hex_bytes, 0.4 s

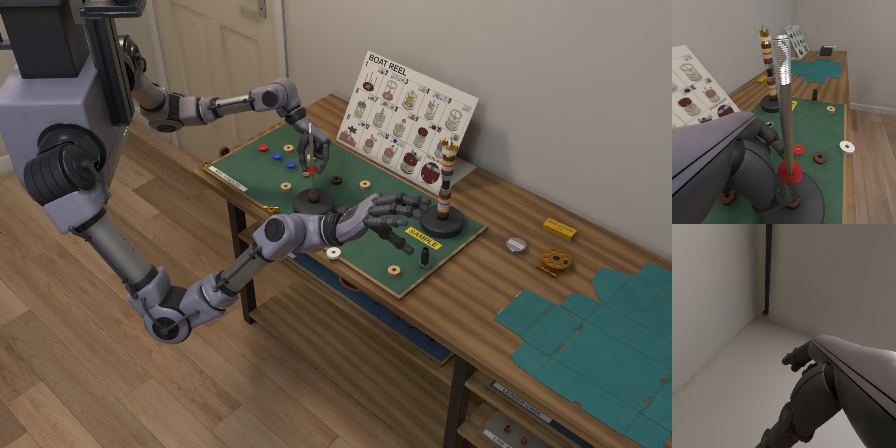R 128 874 992, 92 18 -35, 17 -98 -8, 96, tips 15 -12 123, 26 105 124, 5 106 125, -16 106 122, -40 102 103. L -80 1217 1635, -10 87 -48, -99 -7 8, 14, tips 15 -25 124, 22 -64 126, 5 -44 65, -12 -42 57, -28 -39 53. Base. Camera 1369, -1 66 75, 100 1 0

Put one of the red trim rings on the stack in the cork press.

8008008008008008000008008008008008008008008008008008008008008008006A27CDA73800800800FE67FD7B17E98008437E48007F27E78027FF7F27FD8007F4800800800
